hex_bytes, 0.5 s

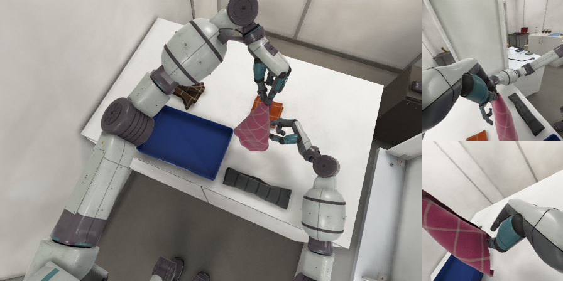R 203 898 389, -92 29 25, 26 0 97, 10, tips 22 37 153, 23 79 155, 9 54 93. L 145 641 388, -2 91 -42, -86 20 47, 0, tips 20 -51 154, 26 -67 156, 9 -56 78. Base. Camera 1847, -4 93 36, 100 4 0

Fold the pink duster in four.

8237F7902800800800EBC800800800800800800800800800800800800800800800FFF800800800800800800800800800800800800
